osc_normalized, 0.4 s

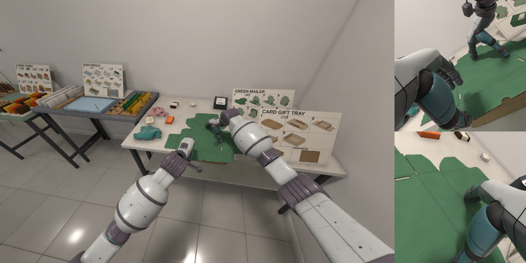R 893 -61 793, -1 0 -100, 89 45 -1, 119, tips 14 -18 149, 33 155 141, 8 161 147. L 684 77 845, 41 -4 -91, -91 7 -41, 62, tips 21 -17 153, 30 -99 155, 6 -100 154. Base. Head 4 42. Camera 203 7 1432, 74 5 -67, 7 -100 0

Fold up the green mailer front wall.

[0.000, 0.000, 0.000, 0.000, 0.000, 0.000, -1.00, 0.000, 0.000, 0.000, 0.000, 0.000, 0.000, 0.000, 0.000, 0.000, -0.014, -0.226, -0.240, -0.026, -0.234, -0.157, -0.04, 0.000, 0.000, 0.000, 0.000, 0.000, 0.000, 0.000, 0.000, 0.000, 0.000, 0.000, 0.000, 0.000, 0.000]
